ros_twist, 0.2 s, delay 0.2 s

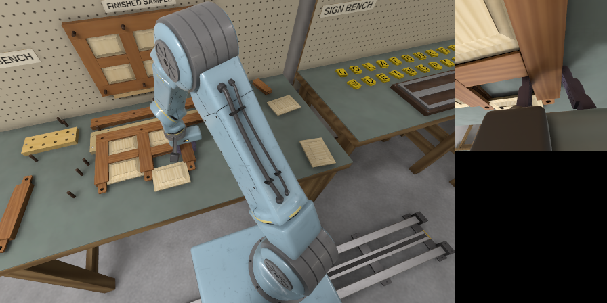R 498 173 15, -2 0 -100, 0 -100 0, 41. Base. Camera 8 162 635, 56 -19 -80, -31 -95 0

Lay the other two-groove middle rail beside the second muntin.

twist: {linear: {x: 0.018, y: -0.004, z: 0.000}, angular: {x: 0.00, y: 0.00, z: 0.00}}
gripper: {position: 0.032}
cmd_vel: {linear: {x: 0.000, y: 0.000}, angular: {z: 0.00}}
